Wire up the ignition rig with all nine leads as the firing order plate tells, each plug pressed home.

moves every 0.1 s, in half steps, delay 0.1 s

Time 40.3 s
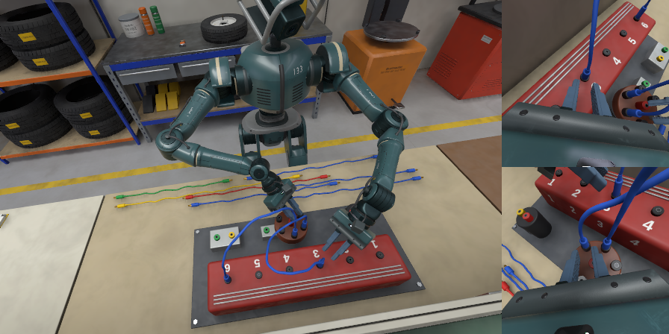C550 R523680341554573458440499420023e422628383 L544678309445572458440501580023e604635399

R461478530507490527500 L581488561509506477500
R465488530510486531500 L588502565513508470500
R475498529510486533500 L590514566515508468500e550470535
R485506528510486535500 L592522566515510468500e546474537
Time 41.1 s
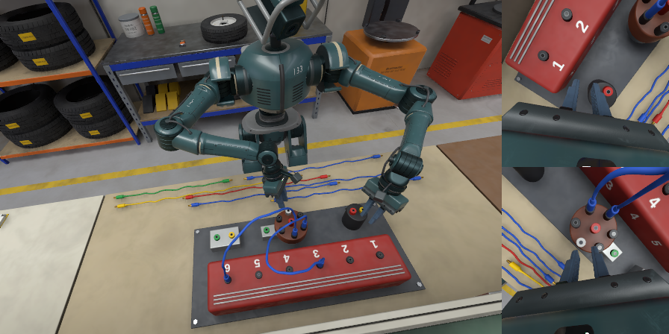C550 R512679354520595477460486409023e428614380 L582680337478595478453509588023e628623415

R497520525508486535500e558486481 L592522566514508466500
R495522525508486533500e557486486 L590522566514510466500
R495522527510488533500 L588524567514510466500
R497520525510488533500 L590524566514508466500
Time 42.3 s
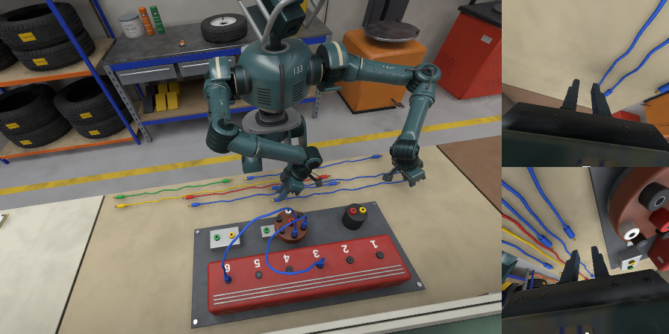C550 R510692371450586492501491400023e467614375 L641694382549587504480507598023e644620442

R499518524508488531500 L581520559511506471500
R498516520507490527500 L570516553511506473500
R498512514506492519500 L551512539510506479500
R499506508503496512500 L531508523505504487500
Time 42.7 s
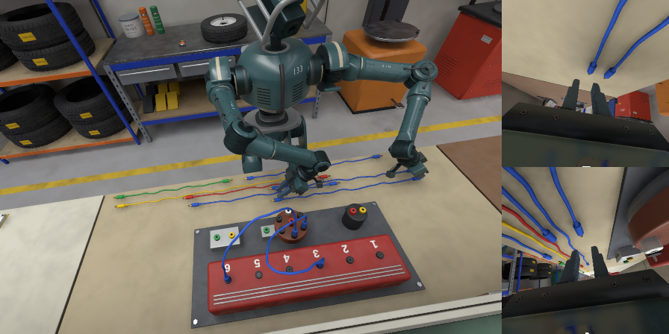C550 R509696376432573491511499401023e480620377 L658698395567573508486501599023e646621450

R498504504 L515504512
hold
R500500500500498500500
hold
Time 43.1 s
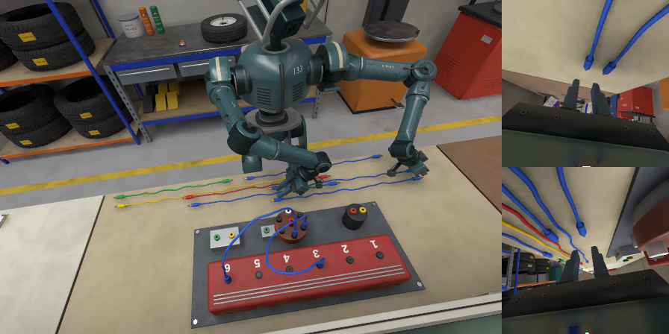C550 R509697376430571491513500401023e482621378 L661699398570571508488501599023e647621453

R502500500500500500500
hold
R500508500 L500508498
R498524500 L502522498
R500542500500502500500 L502538498502498500500
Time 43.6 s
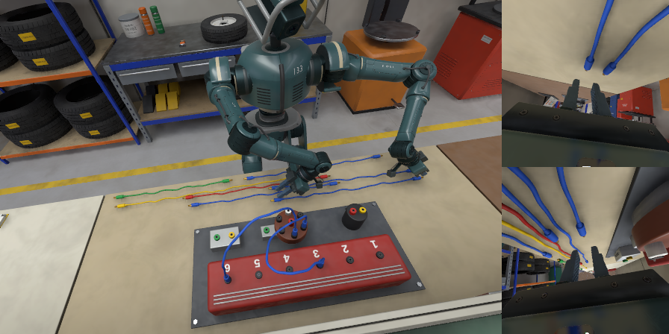C550 R509697376430571491513500401023e483622379 L661700397570571508488501599023e647622452

R500554498 L502552498
R500548498 L500548498
R500530500 L500530500
R500512500500500498500 L500512500
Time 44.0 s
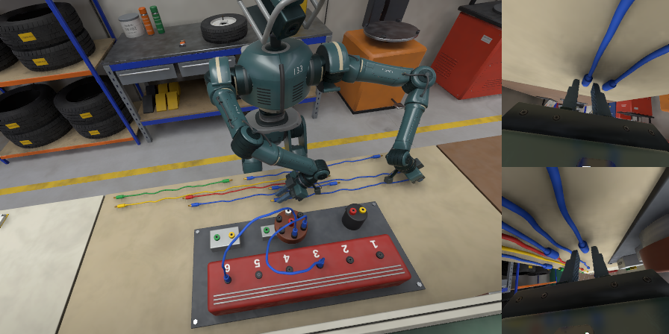C550 R509706376430570492512500401023e485628380 L661708397570571510487500599023e645625447

R500504500
hold
R500500502500500500477 L500500500500500500477
hold
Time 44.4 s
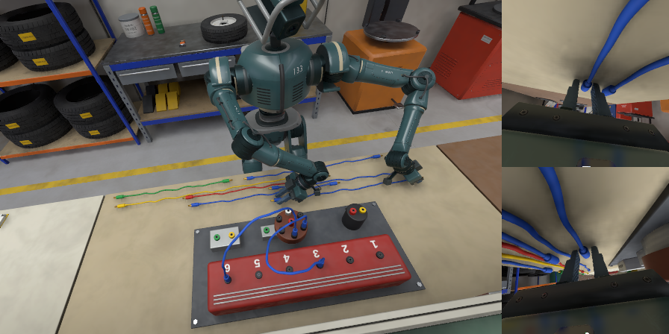C550 R509709376430571492512500401023e485629380 L661711397570571509487500599023e645626447

hold
hold
R500498500 L500498500
R502490500500502496500 L498488500498500502500
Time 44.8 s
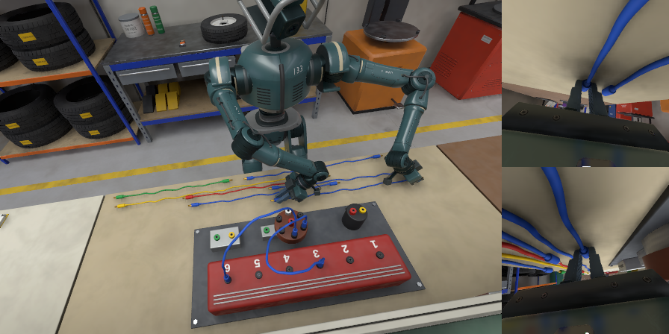C550 R509709376430571492512500401014e485629380 L661711397570571510487500599014e645626447

R504480500499502492500 L494476499498498504500
R506462499498504486500 L485456494497496508500
R506448497496506480500 L479438488494496515500
R503444494495508474500 L465426474490494521500
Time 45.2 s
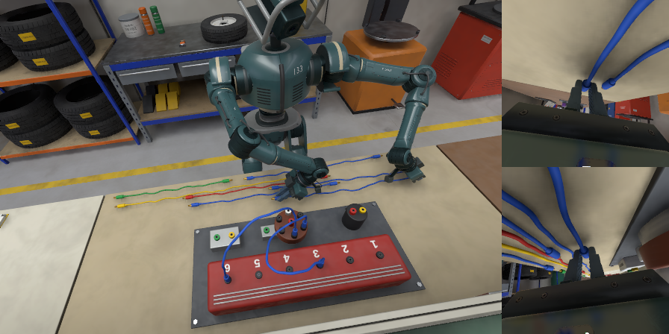C550 R510704376434575492510499401014e482625379 L660705396567573509485501599014e646624449

R501446492497508470500 L453422461491494525500
R494452487496508468500 L446422452489492529500e501472490
R492458485496508468500 L442426446487492532500e498472482
R492458485496508468500 L437426443487492532500e496482478
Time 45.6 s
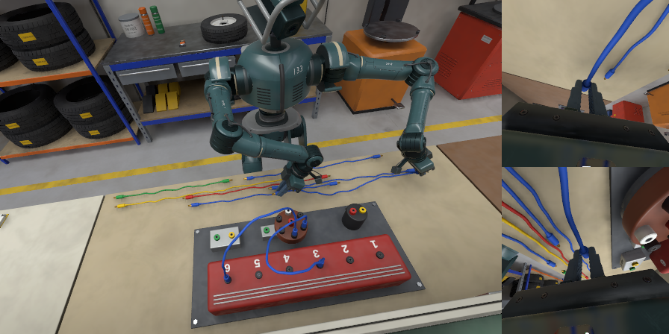C550 R510693374452587492504493400014e468615375 L650689388552585506480506598014e647618452

R492458483496510468500 L437430443487492532500
R490458483496510468500 L435438441487490532500
R490456483494508468500 L433450437487490532500
R490458485494508468500 L426466430487492532500
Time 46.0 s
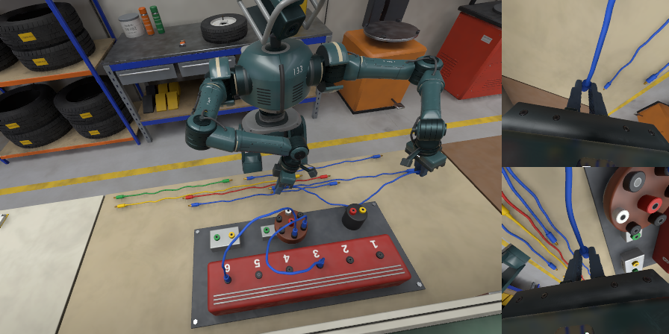C550 R508683371475596492495490401014e450609374 L636673375530595500471509595014e645614445

R492458483496508468500 L421482426486492534500
R491464477496508468500 L419492424486492534500
R491470471496508468500 L417494423485492532500
R492478463496508468500 L417494423487492532500
